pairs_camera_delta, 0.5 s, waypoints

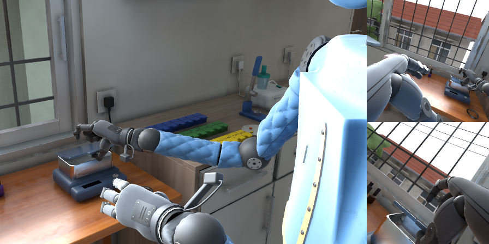R -300 74 1234, -70 51 50, -60 -80 -3, 37, tips 17 9 114, 27 82 115, 6 44 75, -13 40 67. L -75 145 751, -2 16 99, 94 33 -3, 96, tips 17 13 122, 29 -106 123, 6 -107 125, -18 -107 121. Camera 1381, 4 -93 -36

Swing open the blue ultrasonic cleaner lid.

R: position x=-31 y=-67 z=+13 rotation rx=-0.9 ry=+1.0 rz=-2.3 grip=-1 thumb thumb_x=+0 thumb_y=+1 thumb_z=-1 index index_x=+0 index_y=+0 index_z=+0 middle middle_x=+0 middle_y=+0 middle_z=+0 ring ring_x=+0 ring_y=+0 ring_z=+0 | L: position x=+0 y=+0 z=+0
